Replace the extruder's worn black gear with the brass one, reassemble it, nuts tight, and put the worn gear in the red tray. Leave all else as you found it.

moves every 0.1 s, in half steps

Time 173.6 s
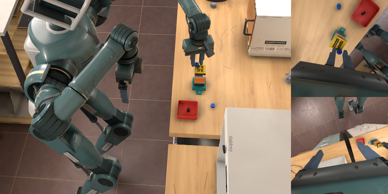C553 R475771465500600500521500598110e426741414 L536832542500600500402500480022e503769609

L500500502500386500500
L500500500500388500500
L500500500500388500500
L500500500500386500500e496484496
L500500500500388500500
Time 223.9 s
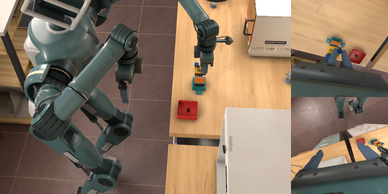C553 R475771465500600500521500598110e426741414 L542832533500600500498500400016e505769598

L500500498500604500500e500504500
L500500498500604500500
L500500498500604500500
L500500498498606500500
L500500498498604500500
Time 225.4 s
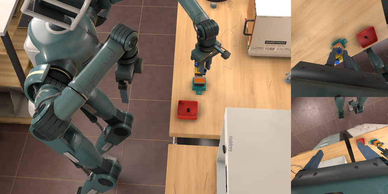C553 R475771465500600500521500598110e426741414 L543832533500600500420500439022e506771599

L500502500500398500500
L500504500500398500500
L500504500500404500500e496488500
L500502500500440500500
L500502500500478500500
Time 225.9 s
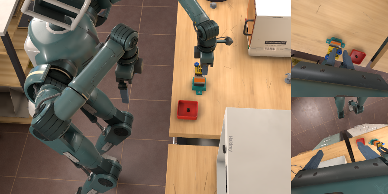C553 R475771465500600500521500598110e426741414 L543833533500600500500500400022e505769598

hold
hold
hold
L500500500500500500478
hold
hold
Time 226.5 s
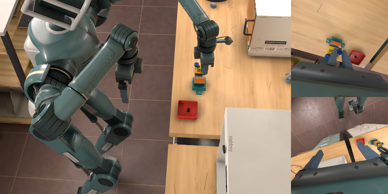C553 R475771465500600500521500598110e426741414 L543833533500600500502500400016e505769598

hold
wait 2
L500500500500536500500
L500500500500572500500
L500500500500586500500
L500500500500588500500
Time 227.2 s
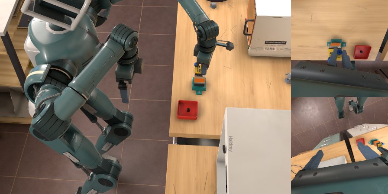C553 R475771465500600500521500598110e426741414 L543833533500600500461500408016e506770598

L500500500500588500500
L500500500500588500500
L500500500500588500500
L500500500500582500500e500500500
L500500500500552500500
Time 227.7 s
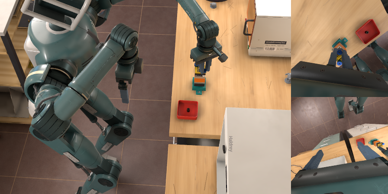C553 R475771465500600500521500598110e426741414 L543833533500600500408500462017e506772599

L500500500500520500500
hold
L500500500500502500500
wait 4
L500500500500502500510
hold
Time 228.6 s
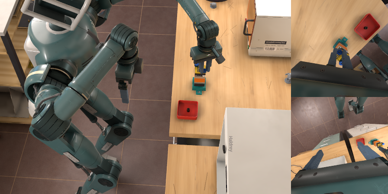C553 R475771465500600500521500598110e426741414 L543833533500600500405500470018e506772599

hold
hold
L500486500
L500464500
L494442504500500500540
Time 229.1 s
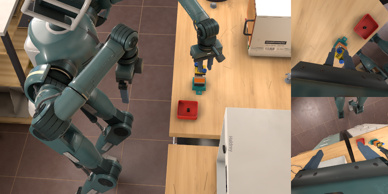C553 R475771465500600500521500598110e426741414 L543830533500600500404500471027e506771599

L480430509500500500540
L461426518500500500540
L441426526500498500532
L435436527
L447452524
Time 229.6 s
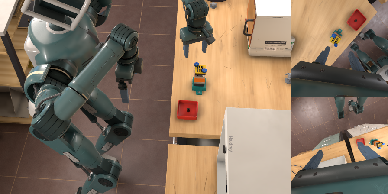C553 R475771465500600500521500598110e426741414 L533813538501600500405501470061e501762608

L465470517
hold
hold
hold
hold
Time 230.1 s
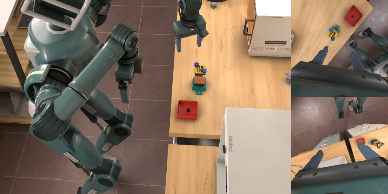C553 R475771465500600500521500598110e426741414 L527807541500600500405500470070e499760611

hold
hold
hold
hold
hold
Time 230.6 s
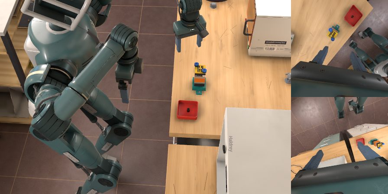C553 R475771465500600500521500598110e426741414 L527807541500600500405500470070e499760610

hold
hold
hold
hold
hold
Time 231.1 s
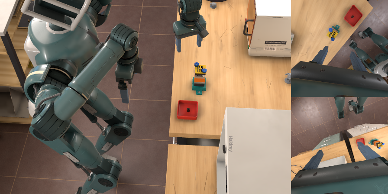C553 R475771465500600500521500598110e426741414 L527807541500600500405500470070e499760610

done
